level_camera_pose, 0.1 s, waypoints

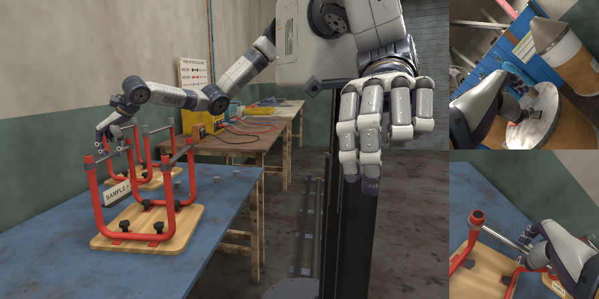R -379 216 864, 0 100 -2, -99 0 17, 29, tips 15 25 125, 24 69 125, 6 69 125, -10 40 62, -22 39 57. L 134 97 253, -19 82 -53, 51 55 66, 40, tips 15 -19 124, 23 -74 126, 6 -75 125, -10 -40 66, -21 -39 60. Base. Camera 1201, -1 25 97, 100 4 0
R405554466500600498401500517029t500500500i500500500m500500500r500500500l500500500 L534524313481582447551555566040t500500500i500500500m500500500r500500500l500500500 B500500500

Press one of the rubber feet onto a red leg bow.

R405549466r500500503l500500502 L534524313480582447551555566041i500499500
